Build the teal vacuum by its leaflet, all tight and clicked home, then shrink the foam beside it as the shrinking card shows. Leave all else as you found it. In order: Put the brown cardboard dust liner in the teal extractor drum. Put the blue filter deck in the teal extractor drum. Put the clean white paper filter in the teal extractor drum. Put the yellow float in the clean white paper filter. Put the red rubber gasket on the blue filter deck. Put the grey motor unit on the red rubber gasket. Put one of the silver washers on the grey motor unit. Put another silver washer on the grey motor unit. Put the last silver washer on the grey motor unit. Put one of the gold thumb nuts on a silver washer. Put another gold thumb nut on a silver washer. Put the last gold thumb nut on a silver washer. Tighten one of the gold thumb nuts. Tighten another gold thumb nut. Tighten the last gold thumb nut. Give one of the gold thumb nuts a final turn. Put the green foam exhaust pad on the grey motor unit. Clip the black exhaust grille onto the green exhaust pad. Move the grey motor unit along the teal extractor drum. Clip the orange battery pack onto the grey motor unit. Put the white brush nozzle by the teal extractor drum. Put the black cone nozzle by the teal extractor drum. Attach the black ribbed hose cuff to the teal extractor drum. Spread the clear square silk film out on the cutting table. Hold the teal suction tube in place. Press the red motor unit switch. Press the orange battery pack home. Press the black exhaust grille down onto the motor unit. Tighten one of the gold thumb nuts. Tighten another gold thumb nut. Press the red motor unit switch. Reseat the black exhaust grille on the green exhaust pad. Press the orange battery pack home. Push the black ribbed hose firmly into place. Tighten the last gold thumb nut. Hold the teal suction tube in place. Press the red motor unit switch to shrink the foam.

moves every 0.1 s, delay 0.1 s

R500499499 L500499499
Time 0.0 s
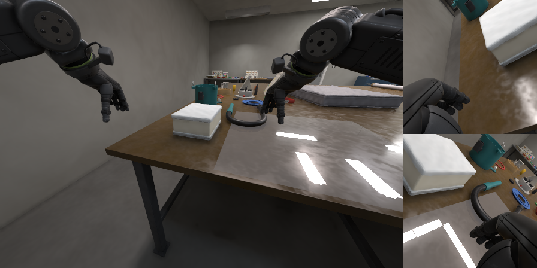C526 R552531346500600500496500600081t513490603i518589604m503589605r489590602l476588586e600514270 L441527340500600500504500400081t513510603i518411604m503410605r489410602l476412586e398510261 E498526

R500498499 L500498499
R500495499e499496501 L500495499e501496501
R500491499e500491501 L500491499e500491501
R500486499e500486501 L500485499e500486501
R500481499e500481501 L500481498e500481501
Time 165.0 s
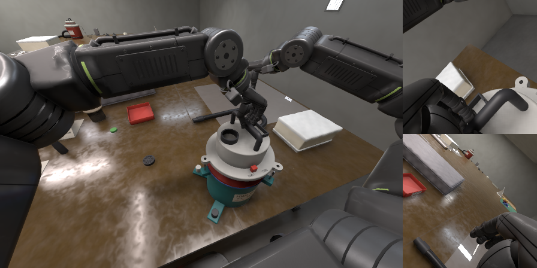C543 R539554373486597522450474582081t513490603i518589604m503590605r489590602l476588586e608536293 L530558320499600503403500476001t513469604i518454606m502455606r490452602l477456591e440521284 E480543

hold
hold
hold
L499498498
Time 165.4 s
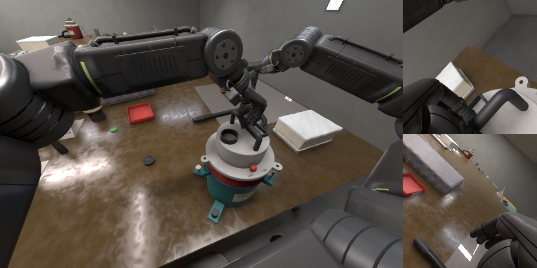C543 R539554373486597522450474582081t513490603i518589604m503590605r489590602l476588586e608536293 L530558321499600503403500476001t513469604i518454606m502455606r490452602l477456591e440521284 E480543

L500500498
L500501498500501500500
L500502497
L499502497
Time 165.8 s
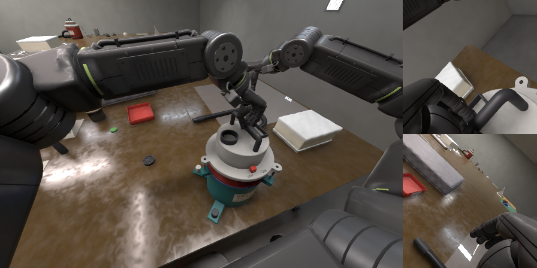C543 R539554373486597522450474582081t513490603i518589604m503590605r489590602l476588586e608536293 L530559321499600503403500477001t513469604i518454606m502455606r490452602l477456591e440522284 E480543

L499503497
L499503498
L499503498
L499503498
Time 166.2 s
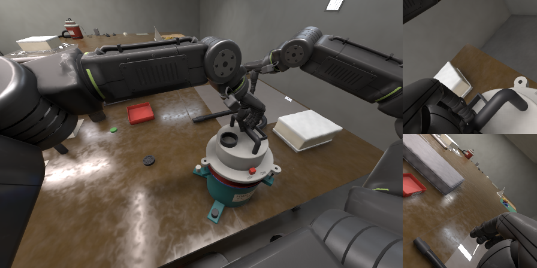C543 R539554373486597522450474582081t513490603i518589604m503590605r489590602l476588586e608536293 L530561321499600503403500477001t513469604i518454606m502455606r490452602l476456591e440523285 E480543

L499502498m502511494
L499500498
hold
hold
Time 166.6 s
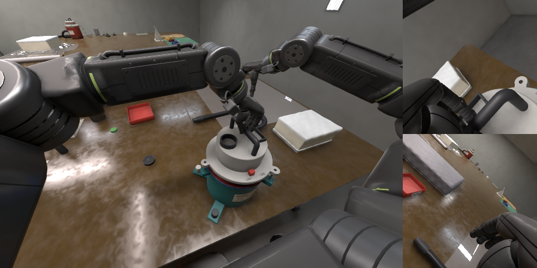C543 R539554373486597522450474582081t513490603i518589604m503590605r489590602l476588586e608536293 L530563321499600503403500477001t513469604i518454606m501456606r490452602l476456591e439524285 E480543

hold
L499502498t501467481i497525486m503511493r501503499
L499507498
L499511498
L499510497
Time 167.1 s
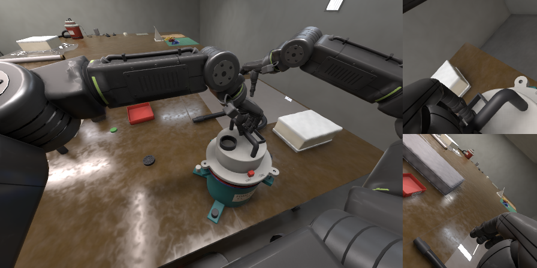C543 R539554373486597522450474582081t513490603i518589604m503590605r489590602l476588586e608536293 L530565321499600503403500477001t513469604i518455606m501456605r490452602l476457591e439525286 E480543

L499506497
hold
hold
hold
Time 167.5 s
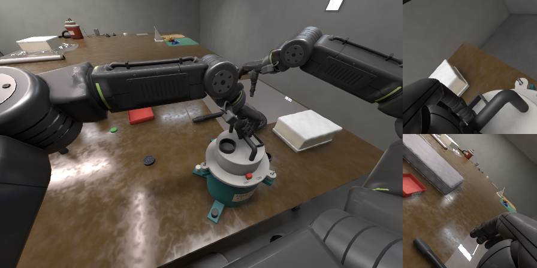C543 R539554374486597522450474582081t513490603i518589604m503590605r489590602l476588586e608536293 L530568320499600503403500477001t513469604i518455606m501456605r490453602l476456591e439526286 E480543

hold
L498501499t500482493i499513495m502506497r500501500l500501500
Lt500501500i500501500m500501500r500501500l499500500
L498500499500500500500i500499500m500499500r500499500l500499500
Lt500501500i499499500m499498500r500498500l499498500
Lt500501499i499498499m499497499r500497500
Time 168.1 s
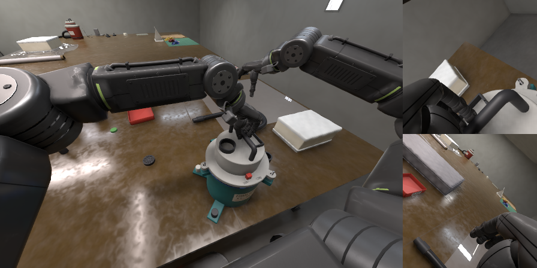C543 R539554374486597522450474582081t513490603i518589604m503590605r489590602l476588586e608536293 L530568321499600503403500477005t514471604i519453606m501455606r490452602l477455591e439526287 E480543

Lt500502499i499498499m499497499r500497500l500498500
Lt499508500i500491499m499488500r500495500l500487500
Lt499513501i500485499m501484499r500492500l500483500
Lt499514501i500485500m502483500r500488500l500482500
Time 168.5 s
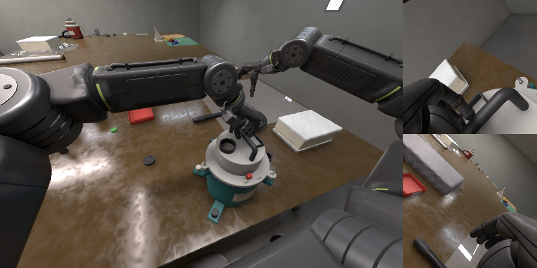C543 R539554374486597522450474582081t513490603i518589604m503590605r489590602l476588586e608536293 L530568321499600503403500477015t513475603i518447605m500448605r489447602l476447592e439526286 E480543

Lt500509501m501490500r500491500l500489500
Lm502496500r500493500l501494500
Lm501499500
hold
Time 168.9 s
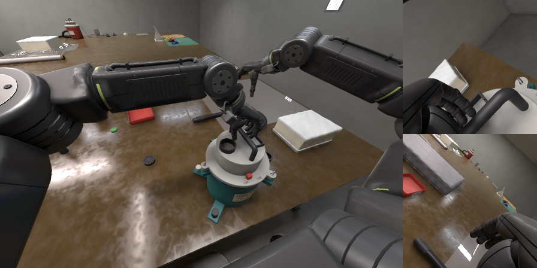C543 R539554374486597522450474582081t513490603i518589604m503590605r489590602l476588586e608536293 L530568321499600503403500477039t513487605i518435605m503435605r489436602l477433592e439526286 E480543

hold
Ll500501500
hold
L500499498
hold
Le501498499
L499499497
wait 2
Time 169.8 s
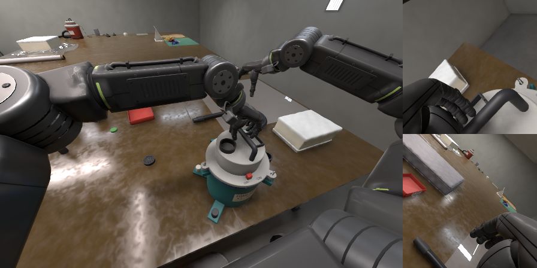C543 R539554374486597522450474582081t513490603i518589604m503590605r489590602l476588586e608536293 L530568321499600503403500477040t513487605i518435605m503435605r489435602l477433592e439526286 E480543

hold
L500499498
L500496498501500500500
L500490498
L499478498
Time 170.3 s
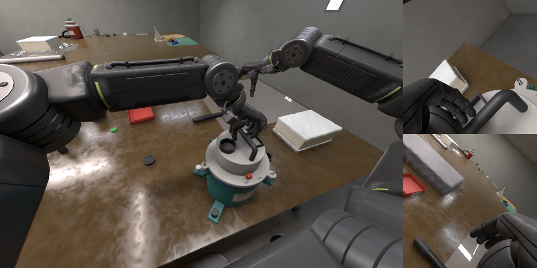C543 R539554374486597522450474582081t513490603i518589604m503590605r489590602l476588586e608536293 L530568320499600503403500477040t513487605i518435605m503435605r489435602l477433592e439525286 E480543

L499464498
L499462498
L499474497
hold
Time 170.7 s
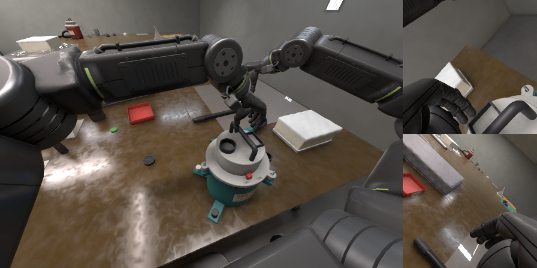C543 R539554374486597522450474582081t513490603i518589604m503590605r489590602l476588586e608536293 L530558320499600504403500477040t513487605i518435605m503435605r489435602l477433592e440522285 E480543

hold
L499499499
hold
hold
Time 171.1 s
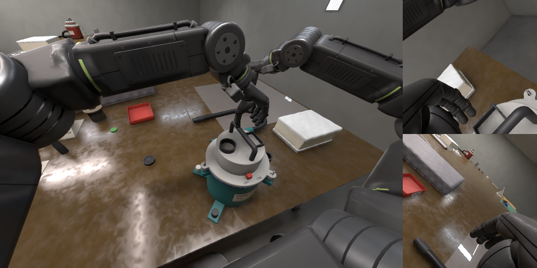C543 R539554374486597522450474582081t513490603i518589604m503590605r489590602l476588586e608536293 L530555320499600504403500477040t513487605i518435605m503435605r489435602l477433592e440521284 E480543

Lt500502500i500497501m500504499r500501500
Lt500509501i498489502m501514491r500510496l500505500
Lt500518500i496481500m501525476r501528480l503521494
Lt500521498i495481497m502522467r502530464l505534476
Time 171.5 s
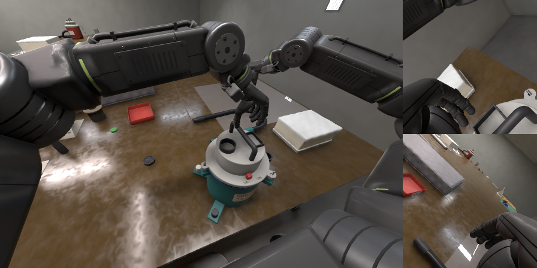C543 R539554374486597522450474582081t513490603i518589604m503590605r489590602l476588586e608536293 L530556320499600504403500477044t513492605i517427607m504444599r490441600l477436592e440521284 E480543

Lm501514468r500519461l504527463
Lt500508498m501505482r500505474l502513467
Lr501500491l500501482
Lm500500497r501500498l500500496
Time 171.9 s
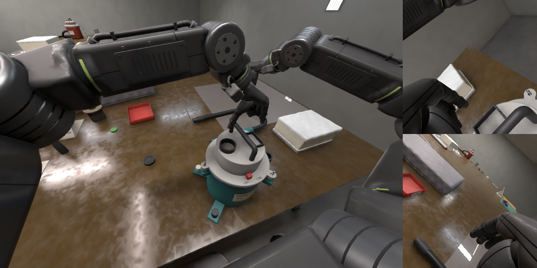C543 R539554374486597522450474582081t513490603i518589604m503590605r489590602l476588586e608536293 L530556320499600504403500477058t512510603i513415605m505463565r491466558l482468554e440521284 E480543

Lm500500498r501500498l501500498
Ll501500498
L488500498500498500500t500491501i500504500r500500498e491496497
L465501499500493500500t500488497i500510493e468494491
L442504498500488499500t500485491i500510491e448493485
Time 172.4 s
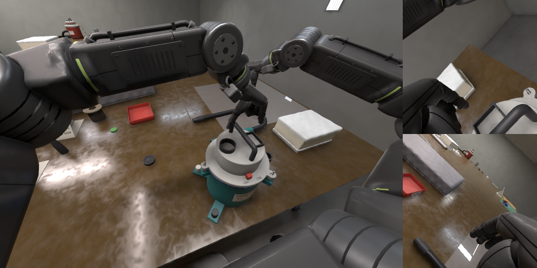C543 R539554374486597522450474582081t513490603i518589604m503590605r489590602l476588586e608536293 L528556320499600504403500476053t513506604i512418606m505463562r492466556l483468550e439521284 E480543

L429511497500485499500t500487487i500508488e438497480
L426516496499485500500t500490490i500507490e437502477
L427521495499485500500t501489494i501510494e441505474
L428523495499485500500t501491498i501510497e444507471
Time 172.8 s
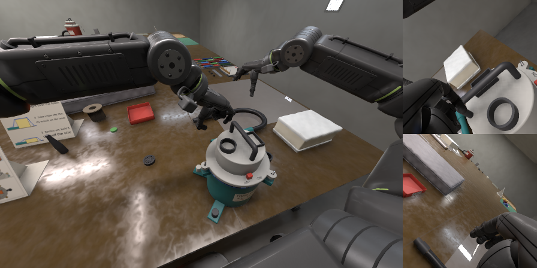C543 R539554374486597522450474582081t513490603i518589604m503590605r489590602l476588586e609536293 L506560320500600504408501460030t513489592i513431593m505463562r492467556l483468550e420519278 E480543

L429523495499485500500t500494498i501506498m500500499
L428522494499485501500t500501500i500501500m501500500
L427523493499485501500t500499500i500502500m500500501
L427523492499484501500m500500501e455515459
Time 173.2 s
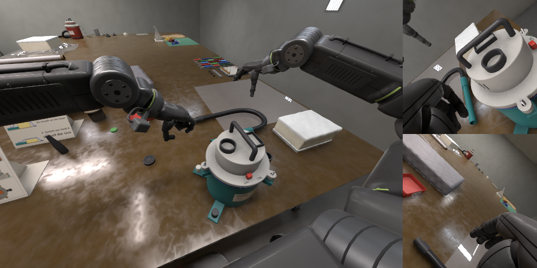C543 R539554374486597522450474582081t513490603i518589604m503590605r489590602l476588586e608536293 L481568319500600503417501444020t513484590i514438591m506463562r492467556l483468550e400522267 E480543

L427524490499484500500i501503499m499500500e459515455
L428523489499484500500t501490497i502511496m500500497r500500498l500500498
L429523489500485500500t500499500i500500501m500500499r500499500l500499500
L428523489500485501500
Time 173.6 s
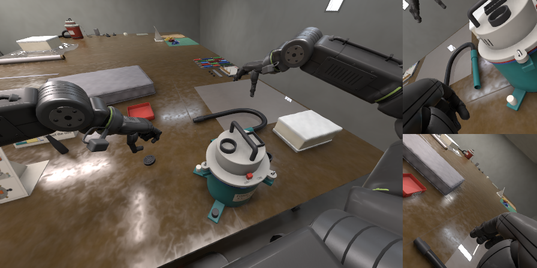C543 R540554374486597522450474582081t513490603i518589604m503590605r489590602l476588586e609536293 L457576316500600502429502430011t514478590i515445589m505463561r492466555l482468549e386528252 E480543

L428523489499484501500i499494502r500500501l500500501
L428524488499484501500m500500501e479523452
L428524488499484501500e483521452
L429523486500484501500e487521453
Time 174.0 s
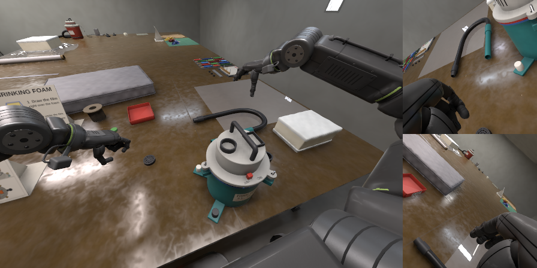C543 R540554374486597522450474582081t513490603i518589604m503590605r489590602l476588586e609536293 L430585312500600502445501417017t514481591i514440591m505464562r492466556l482467550e374538231 E480543

L429523485500484500500
L429524483499484500500
L429524482499484501500
L429524481499484501500
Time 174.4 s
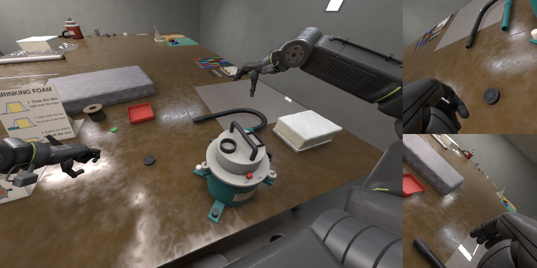C543 R540554374486597522450474582081t513490603i518589604m503590605r489590602l476588586e609536293 L409592308500600502459501409017t514481591i514440591m505464562r492466556l482467550e372544219 E480543

L430524481499484501500
L430524481500484501500
L430524480500484501500
L431523480500484500500
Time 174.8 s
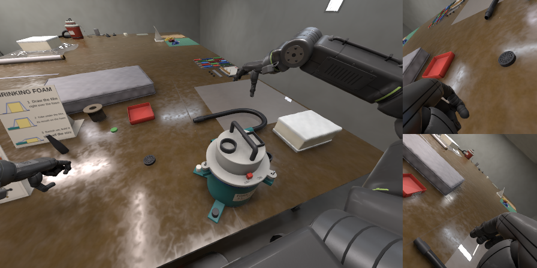C543 R540554374486597522450474582081t513490603i518589604m503590605r489590602l476588586e609536294 L385600302500600501477501403017t514481591i514440591m505464562r492466556l482467550e372551207 E480543

L431523479499484500500
L431523477499484501500
L432523475499484501500
L432523474500484501500
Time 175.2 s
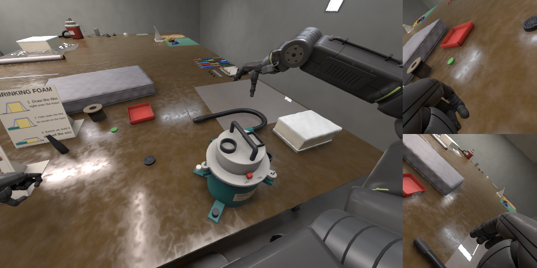C543 R540554374486597522450474582081t513490603i518589604m503590605r489590602l476588586e609536294 L361608295500600500495500400017t514481591i514440591m505464562r492466556l482467550e373554200 E480543

L433523474500484501500
L433523473500484501500
L433523473500484501500
L432523473500484501500
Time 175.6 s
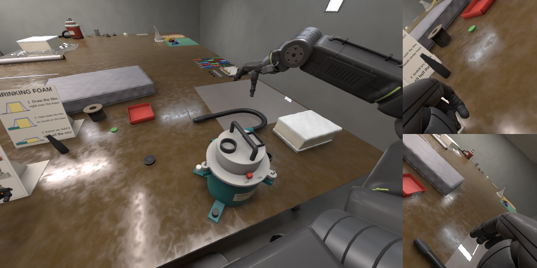C543 R540554374486597522450474582081t513490603i518589604m503590605r489590602l476588586e609536294 L336618285501600500516500401017t514481591i514440591m505464562r492466556l482467550e373555200 E480543

L432523474499484501500e495500525
L443519478499486501500e495500527
L464511486
L483503494500496502500
